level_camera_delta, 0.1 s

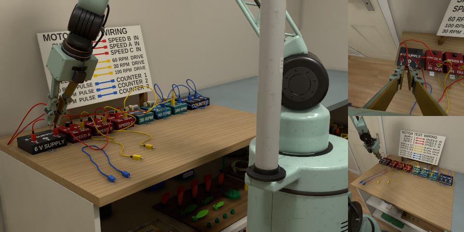R -392 364 1302, -42 88 23, 68 14 72, 12. Camera 489, -1 27 96, 100 2 0

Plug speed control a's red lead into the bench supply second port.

R487528512513503495488
